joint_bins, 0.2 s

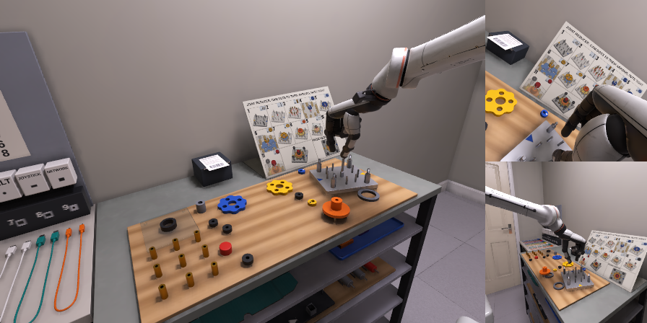R joints 36 1 108 15 41 -47, 574 -280 934, 8 -1 -100, 96 -26 8, 13, tips 21 42 176, 22 90 178, 9 62 96, -14 58 87, -31 57 77. Torso joints 332. Base. Camera 187 414 1257, 71 -56 -42, -65 -76 -8

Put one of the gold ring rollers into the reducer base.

115 123 132 132 134 114 23 128 128 128 128 128 128 128 128 127 128 127 130 128 128 128 128 128 128 128
